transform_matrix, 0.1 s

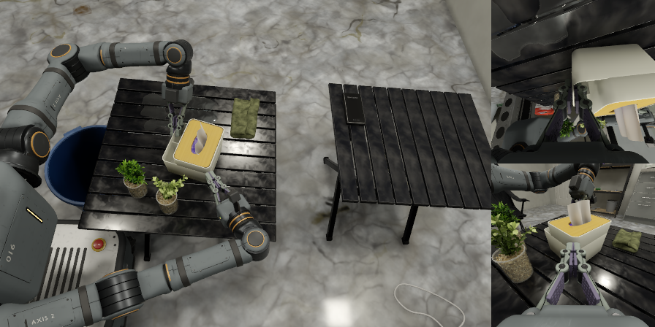R 524 208 594, -50 85 -15, 86 51 0, 0. L 410 379 570, -6 -54 -84, 96 -27 11, 2. Camera 540 -233 1470, 8 49 -87, 100 -1 8
right matrix: -0.075 0.861 -0.503 0.524 0.134 0.508 0.851 0.208 0.988 -0.004 -0.153 0.594; gripper: 0.000
left matrix: 0.289 0.955 -0.057 0.410 0.797 -0.274 -0.538 0.379 -0.530 0.110 -0.841 0.570; gripper: 0.002

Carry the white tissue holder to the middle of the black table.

right matrix: -0.075 0.861 -0.503 0.524 0.134 0.508 0.851 0.208 0.988 -0.004 -0.154 0.594
left matrix: 0.289 0.956 -0.055 0.410 0.799 -0.272 -0.537 0.382 -0.528 0.111 -0.842 0.570; gripper: 0.000
